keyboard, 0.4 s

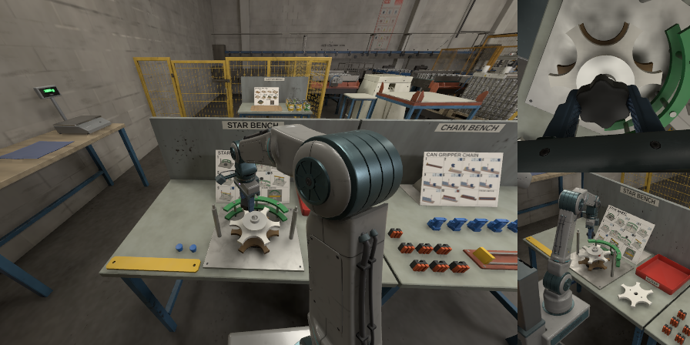R -44 462 477, 0 100 0, -52 0 85, 49. Base. Camera 688, 0 56 83, 100 0 0

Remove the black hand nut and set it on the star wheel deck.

> a69 f33 s44 e16 x13
